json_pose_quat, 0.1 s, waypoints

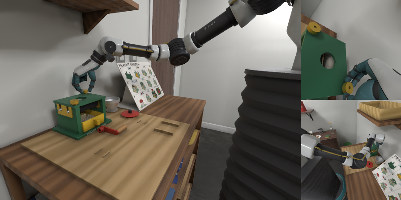R 467 -642 152, -1 -24 -97, 100 -4 0, 19, tips 14 31 124, 24 65 125, 6 64 125, -9 40 60, -20 39 54. Base. Camera 572 45 303, -53 -79 -29, -83 55 2
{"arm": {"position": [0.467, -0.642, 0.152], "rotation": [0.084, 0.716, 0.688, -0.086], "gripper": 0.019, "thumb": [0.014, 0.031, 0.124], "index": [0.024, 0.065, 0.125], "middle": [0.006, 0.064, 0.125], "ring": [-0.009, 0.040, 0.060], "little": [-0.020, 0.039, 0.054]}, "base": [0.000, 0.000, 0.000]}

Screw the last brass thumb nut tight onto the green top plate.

{"arm": {"rotation": [0.056, 0.881, 0.458, -0.107], "gripper": 0.003, "thumb": [0.017, 0.042, 0.120], "index": [0.022, 0.056, 0.123], "middle": [0.006, 0.057, 0.122], "ring": [-0.009, 0.040, 0.057], "little": [-0.021, 0.040, 0.052]}}
